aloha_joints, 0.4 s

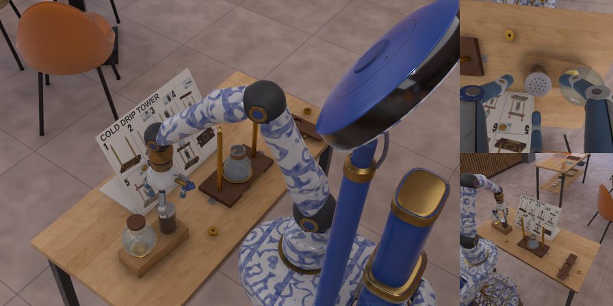R joints -11 21 4 112 -2 48 -46, 464 97 172, -1 -1 -100, 48 88 -1, 85, tips 0 -51 146, 44 25 146, -43 25 146. Torso joints 471. Base. Camera -247 880 1435, 38 -59 -71, -83 -55 1
[-0.187, 0.361, 0.062, 1.947, -0.040, 0.842, -0.799, 0.59, 0.000, -0.051, 0.146, 0.044, 0.025, 0.146, -0.043, 0.025, 0.146, 0.471, 0.000, 0.000, 0.000]

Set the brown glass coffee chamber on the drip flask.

[-0.188, 0.383, 0.063, 1.956, -0.040, 0.810, -0.797, 0.58, 0.000, -0.049, 0.146, 0.042, 0.024, 0.146, -0.041, 0.024, 0.146, 0.471, 0.000, 0.000, 0.000]
